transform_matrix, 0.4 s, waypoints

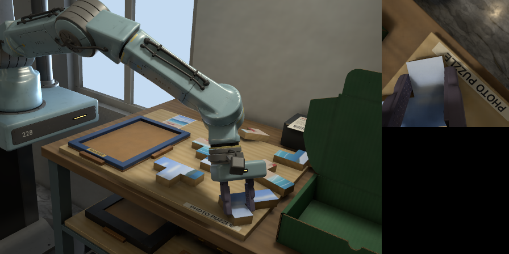R 811 -21 42, 38 -27 -88, -59 -81 0, 38. Base. Camera 1070 -578 456, -51 77 -38, 82 57 8
matrix: 0.716 -0.586 0.379 0.811 -0.519 -0.810 -0.274 -0.021 0.467 -0.001 -0.884 0.042; gripper: 0.038
base: 0.000 0.000 0.000

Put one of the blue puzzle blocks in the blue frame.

matrix: 0.711 -0.593 0.378 0.806 -0.524 -0.805 -0.277 -0.018 0.468 -0.001 -0.884 0.074; gripper: 0.001
